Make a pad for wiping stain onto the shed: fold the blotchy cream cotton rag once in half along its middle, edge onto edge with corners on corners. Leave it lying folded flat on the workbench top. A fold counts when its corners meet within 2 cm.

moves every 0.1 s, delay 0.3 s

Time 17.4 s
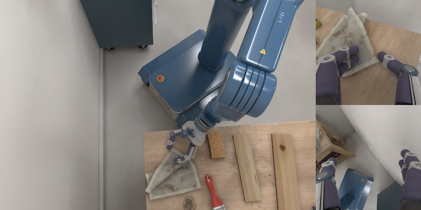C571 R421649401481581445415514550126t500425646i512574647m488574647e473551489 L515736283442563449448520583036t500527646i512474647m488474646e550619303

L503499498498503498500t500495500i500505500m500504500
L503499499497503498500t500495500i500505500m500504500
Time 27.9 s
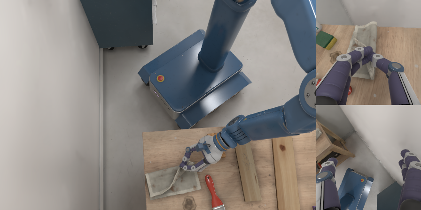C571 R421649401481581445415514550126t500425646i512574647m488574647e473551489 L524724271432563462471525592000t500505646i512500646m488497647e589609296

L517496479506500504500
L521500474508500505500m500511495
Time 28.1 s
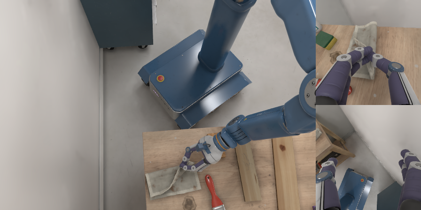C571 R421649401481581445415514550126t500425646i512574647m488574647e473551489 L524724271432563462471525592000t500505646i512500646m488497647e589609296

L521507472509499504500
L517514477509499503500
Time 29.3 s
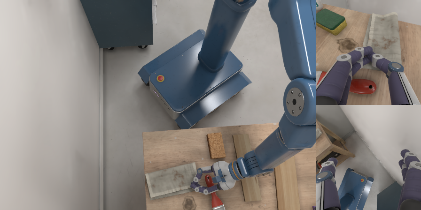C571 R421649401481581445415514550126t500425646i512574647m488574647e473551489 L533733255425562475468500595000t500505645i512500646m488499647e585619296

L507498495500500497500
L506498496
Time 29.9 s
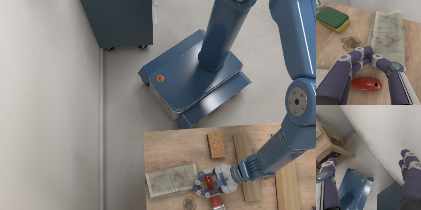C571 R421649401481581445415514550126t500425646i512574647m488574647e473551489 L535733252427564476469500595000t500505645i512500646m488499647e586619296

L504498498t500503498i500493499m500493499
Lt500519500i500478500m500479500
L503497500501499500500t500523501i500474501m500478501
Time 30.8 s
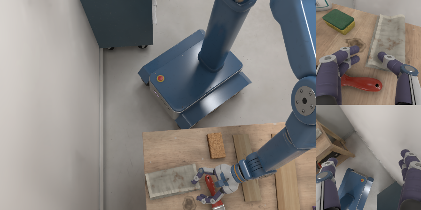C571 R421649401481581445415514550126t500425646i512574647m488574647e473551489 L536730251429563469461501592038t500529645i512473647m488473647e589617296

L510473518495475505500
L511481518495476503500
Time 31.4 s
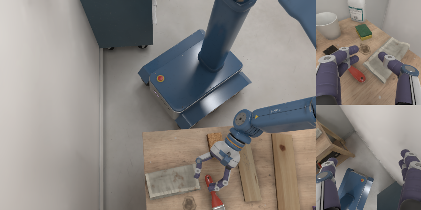C571 R422649401480581445415514550126t500425646i512574647m488574647e473551489 L539714259450551430419501559040t500529645i512472647m488472647e608612300

hold
hold
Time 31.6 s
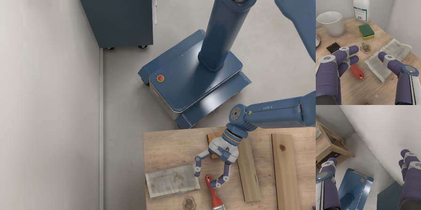C571 R421649401481581445415514550126t500425646i512574647m488574647e473551489 L539714260454550427416501554040t500529645i512472647m488472647e602610298

L504497500
hold
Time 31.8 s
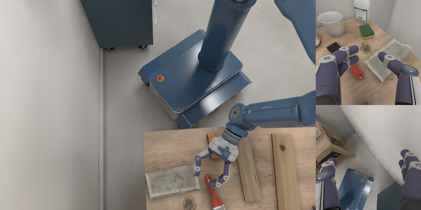C571 R421649401481581445415514550126t500425646i512574647m488574647e473551489 L539714260454550427416500554040t500529645i512472647m488472647e600610298

hold
L504497500
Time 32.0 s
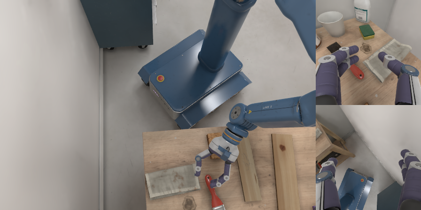C571 R422649401481581445415514550126t500425646i512574647m488574647e473551489 L539714260454550427416500554040t500529645i512472647m488472647e600610298

hold
hold
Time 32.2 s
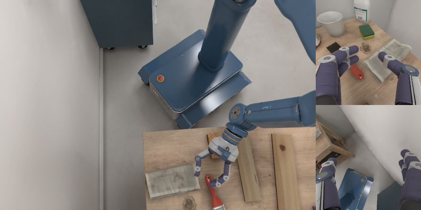C571 R421649401481581445415514550126t500425646i512574647m488574647e473551489 L539714260454550427416500554040t500529645i512472647m488472647e600610298

hold
hold
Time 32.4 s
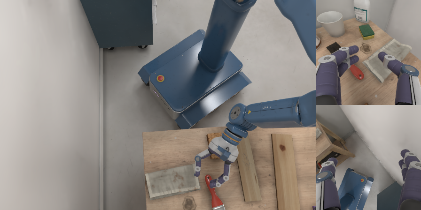C571 R422649401481581445415514550126t500425646i512574647m488574647e473551489 L539714260453550427416500554040t500529645i512472647m488472647e600610298

hold
hold
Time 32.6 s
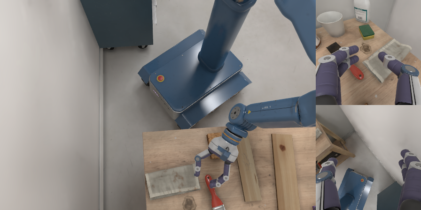C571 R421649401481581445415514550126t500425646i512574647m488574647e473551489 L539714260454550427416500554040t500529645i512472647m488472647e600610298

hold
hold
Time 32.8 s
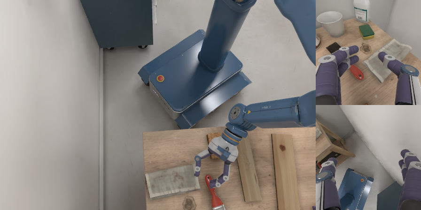C571 R421649401481581445415514550126t500425646i512574647m488574647e473551489 L539714260454550427416500554040t500529645i512472647m488472647e600610298

hold
hold
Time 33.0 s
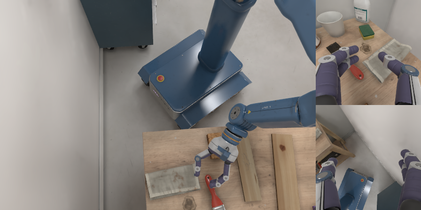C571 R421649401481581445415514550126t500425646i512574647m488574647e473551489 L539714260453550427416500554040t500529645i512472647m488472647e600610298

hold
hold
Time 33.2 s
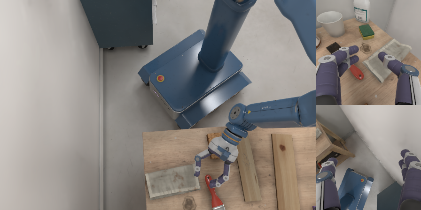C571 R421649401481581445415514550126t500425646i512574647m488574647e473551489 L539714260453550427416500554040t500529645i512472647m488472647e600610298

hold
hold
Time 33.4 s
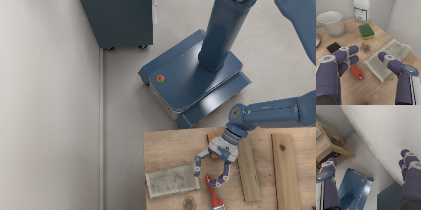C571 R421649401481581445415514550126t500425646i512574647m488574647e473551489 L539714260453550427416500554040t500529645i512472647m488472647e600610298

done
